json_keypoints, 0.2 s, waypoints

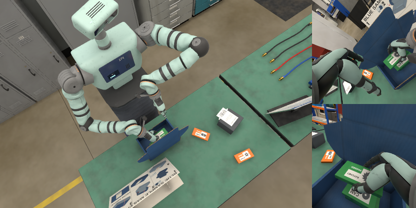R 403 -5 134, -1 57 -82, 100 1 0, 31, tips 12 10 104, 13 70 105, 6 38 53. L 344 68 311, -7 5 -100, -100 0 7, 54, tips 13 6 105, 13 -84 105, 5 -37 62. Base. Camera 757 -121 1320, -41 17 -90, 57 82 -11
{"right": {"points": [403.9, -73.4, 232.3, 377.2, -5.1, 134.0, 428.4, -4.4, 133.8], "thumb": [12.0, 10.3, 104.3], "index": [13.2, 70.3, 105.4], "middle": [5.6, 37.7, 53.1]}, "left": {"points": [352.2, 61.4, 430.5, 306.7, 67.7, 313.6, 380.7, 67.8, 308.3], "thumb": [13.0, 6.0, 104.6], "index": [12.8, -84.2, 105.3], "middle": [5.3, -37.1, 62.3]}, "base": [0.0, 0.0, 0.000]}

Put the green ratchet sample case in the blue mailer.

{"right": {"points": [403.5, -70.7, 227.2, 384.7, -2.5, 128.5, 421.0, -2.3, 128.5], "thumb": [15.2, 38.2, 98.3], "index": [15.5, 41.4, 98.5], "middle": [5.6, 37.8, 53.0]}, "left": {"points": [352.1, 60.1, 430.7, 306.8, 66.5, 313.8, 380.3, 66.6, 308.6], "thumb": [13.1, 6.1, 104.7], "middle": [5.3, -37.1, 62.4]}, "base": [0.3, -0.3, 0.001]}
